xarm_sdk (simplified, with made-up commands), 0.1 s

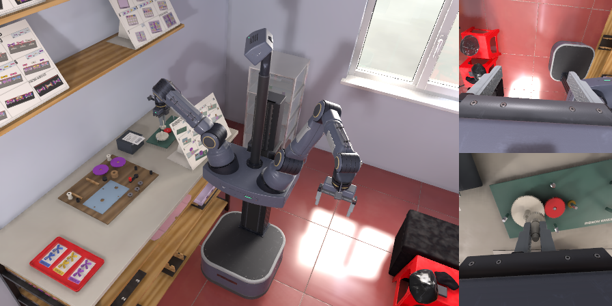R -123 -659 117, 0 0 -100, -100 3 0, 13. L 341 463 407, 0 0 -100, 0 -100 0, 110. Base. Camera 1375 497 1441, -70 -32 -64, -45 89 4
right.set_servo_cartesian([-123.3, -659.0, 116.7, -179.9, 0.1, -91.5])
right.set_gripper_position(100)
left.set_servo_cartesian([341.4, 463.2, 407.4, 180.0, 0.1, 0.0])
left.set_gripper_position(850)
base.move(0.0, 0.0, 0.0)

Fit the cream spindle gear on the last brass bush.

right.set_servo_cartesian([-174.5, -663.1, 113.0, -180.4, 0.0, -88.0])
right.set_gripper_position(57)
left.set_servo_cartesian([341.5, 463.1, 407.4, 180.0, 0.2, 0.0])
base.move(0.1, -0.1, 0.0)
